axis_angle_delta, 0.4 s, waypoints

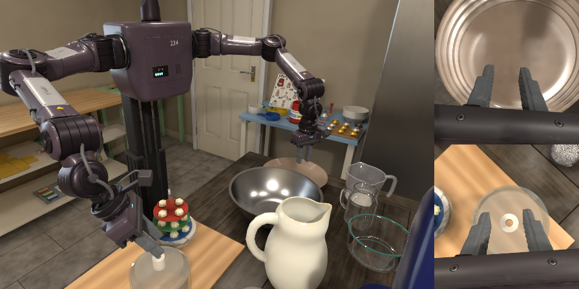R 612 -384 176, 27 46 -85, 86 -50 0, 38. L 557 325 89, 0 0 -100, -34 -94 0, 30. Base. Camera 1023 -602 618, -65 63 -43, 70 72 0

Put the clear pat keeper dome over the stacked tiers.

right position: 0.2 -0.1 -4.4; rotation: -0.01 -0.01 1.00 0.4
left position: 0.1 0.0 -0.1; rotation: -0.67 0.66 -0.33 0.1
base: 0.0 0.0 0.0
